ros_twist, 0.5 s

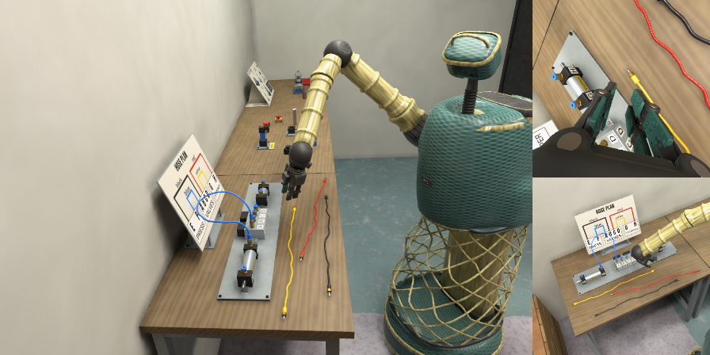R 728 -166 991, 7 -42 -90, -11 90 -43, 27. Base. Camera 1185 1143 1793, -24 -85 -46, -95 30 -8

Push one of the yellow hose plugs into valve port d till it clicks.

twist: {linear: {x: 0.004, y: 0.035, z: -0.024}, angular: {x: -0.14, y: 0.85, z: 0.72}}
gripper: {position: 0.027}
cmd_vel: {linear: {x: 0.000, y: 0.000}, angular: {z: 0.000}}
